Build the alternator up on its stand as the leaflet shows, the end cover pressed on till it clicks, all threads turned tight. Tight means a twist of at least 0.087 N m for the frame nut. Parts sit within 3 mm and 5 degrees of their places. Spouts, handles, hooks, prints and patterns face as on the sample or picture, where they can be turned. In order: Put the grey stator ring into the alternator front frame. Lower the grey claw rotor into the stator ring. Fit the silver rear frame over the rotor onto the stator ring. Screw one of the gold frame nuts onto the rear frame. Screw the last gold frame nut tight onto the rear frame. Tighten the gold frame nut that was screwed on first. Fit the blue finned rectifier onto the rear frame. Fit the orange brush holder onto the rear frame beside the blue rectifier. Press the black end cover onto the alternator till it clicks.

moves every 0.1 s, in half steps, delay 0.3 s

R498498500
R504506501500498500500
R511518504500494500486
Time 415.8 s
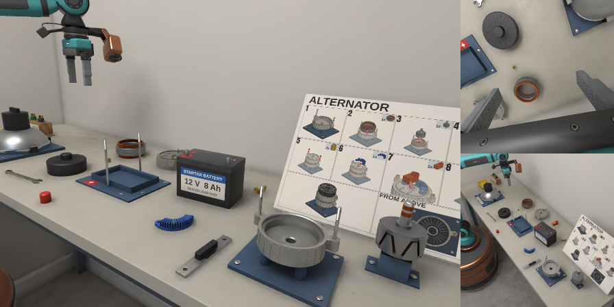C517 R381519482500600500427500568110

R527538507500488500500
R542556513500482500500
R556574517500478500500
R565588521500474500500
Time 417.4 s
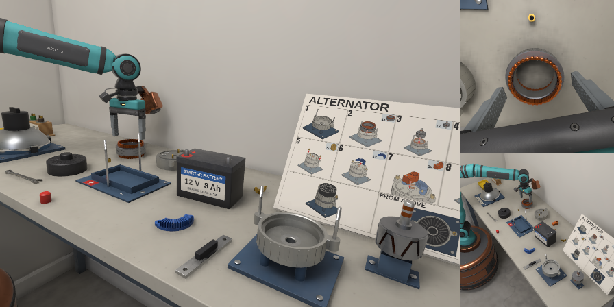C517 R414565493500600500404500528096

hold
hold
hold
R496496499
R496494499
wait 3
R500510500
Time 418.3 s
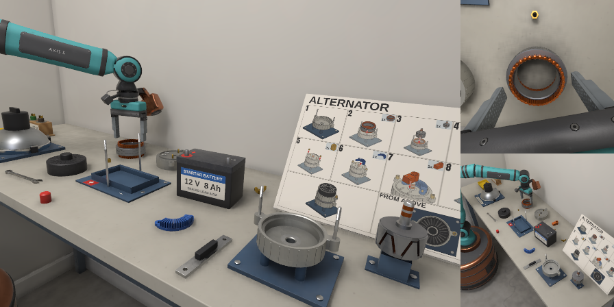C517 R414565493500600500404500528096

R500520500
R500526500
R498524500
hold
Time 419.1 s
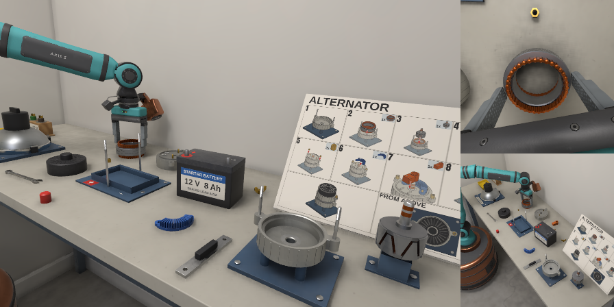C517 R415570493500600500404500528096

R498498500500500500460
R498498500500500500490
R498498500500500500490
R498498500500500500490
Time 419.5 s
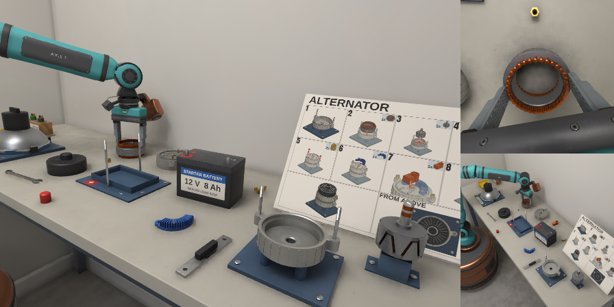C517 R415570493500600500404500528087

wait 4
R498480500
R498460500
R498426500
R496398499
R496376499
R498370500
R498374500
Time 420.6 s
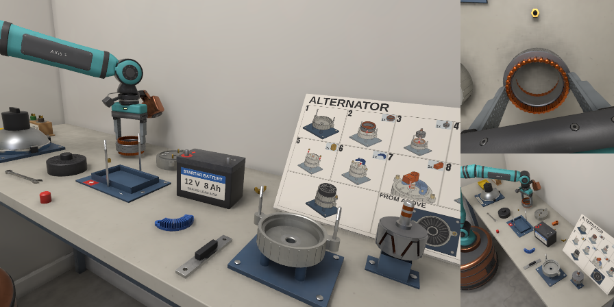C517 R415563493499600500404500528087

R498386500
R498410502
R498434502
R498462500
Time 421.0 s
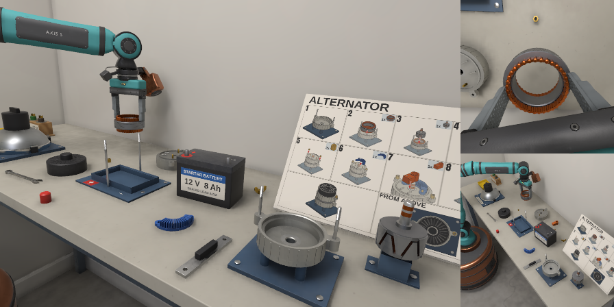C517 R415542493500600500404500528087

R498480500
hold
hold
hold
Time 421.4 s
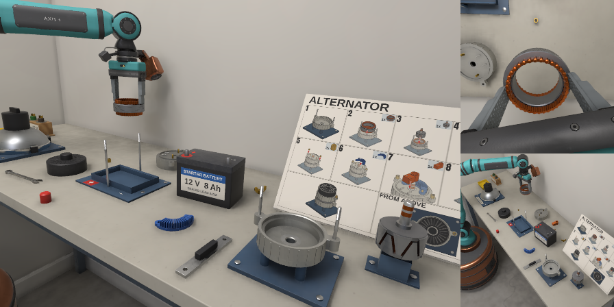C517 R415533493500600500404500528087

B500496500
B499489500
B499480500
B499472500
B499464500
